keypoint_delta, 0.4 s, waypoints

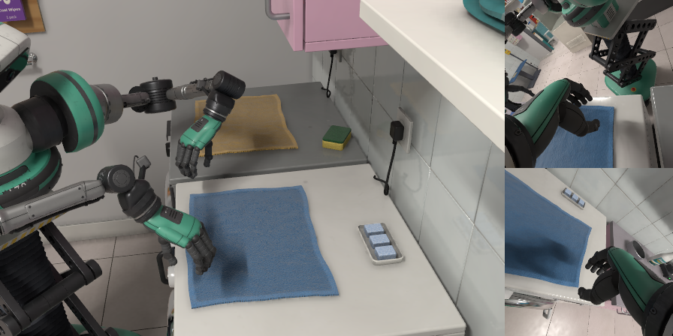R -159 682 772, 0 100 -1, 100 0 -9, 42, tips 15 18 124, 21 75 125, 4 75 125, -12 76 122, -27 78 109. L -173 684 1125, 0 100 0, 80 1 61, 42, tips 15 -18 124, 21 -75 125, 4 -76 125, -12 -76 122, -27 -78 109. Camera 786, -3 53 85, 100 5 0

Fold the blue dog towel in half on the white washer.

R509551500496501491506501509t500500500i500500500m500500500r500500500l500500500 L489551499518499475486500527t500500500i500499500m500500500r500500500l500500500
